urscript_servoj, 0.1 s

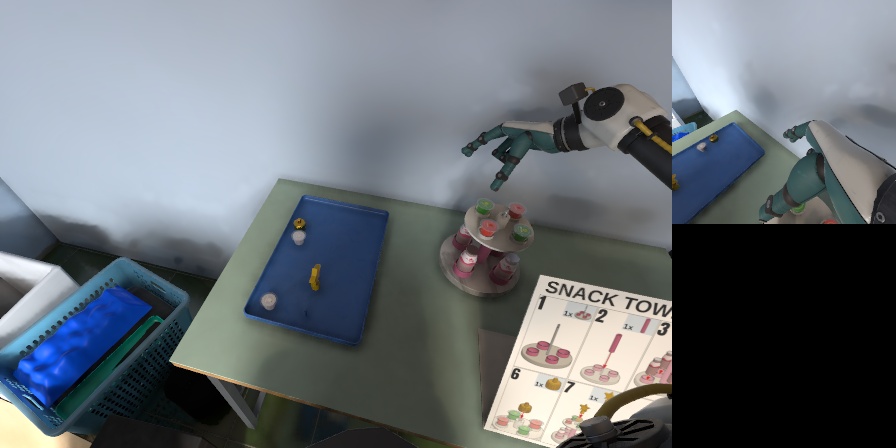R joints 14 81 89 106 -57 16, 501 -501 266, 10 57 -82, 98 -18 0, 96, tips 15 -12 123, 23 105 125, 7 106 125, -10 40 66, -22 39 60. Torso joints 314. Base. Head -20 43. Camera 108 -35 655, 64 -25 -73, -34 -94 2
servoj([0.2370, 1.4199, 1.5546, 1.8492, -0.9882, 0.2826])
rq_move(0)
set_thumb([0.015, -0.012, 0.123])
set_index([0.023, 0.105, 0.125])
set_middle([0.007, 0.106, 0.125])
set_ring([-0.010, 0.040, 0.066])
set_little([-0.022, 0.039, 0.060])
set_torso([0.314])
set_base([0.000, 0.000, 0.0000])
set_head([-0.3523, 0.7524])

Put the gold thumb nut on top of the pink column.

servoj([0.2458, 1.4110, 1.5556, 1.8304, -1.0019, 0.2893])
set_index([0.023, 0.106, 0.125])
set_ring([-0.010, 0.041, 0.066])
set_little([-0.021, 0.039, 0.060])
set_base([-0.005, 0.001, 0.1007])
